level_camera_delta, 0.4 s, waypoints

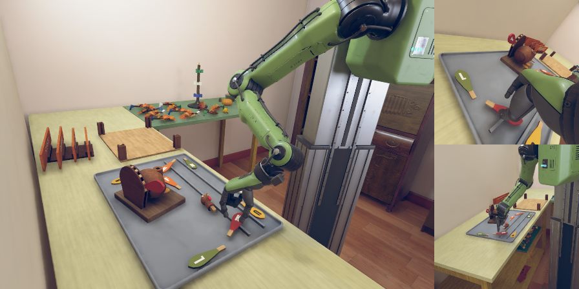R 73 439 568, -7 99 -12, -92 -1 39, 17, tips 15 24 125, 15 69 126, 6 43 74, -10 40 66. Base. Camera 495, 2 37 93, 100 -6 0

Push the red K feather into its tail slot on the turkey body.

R504526496504502496500t500500500i500499500m500500500r500500500 B500500500
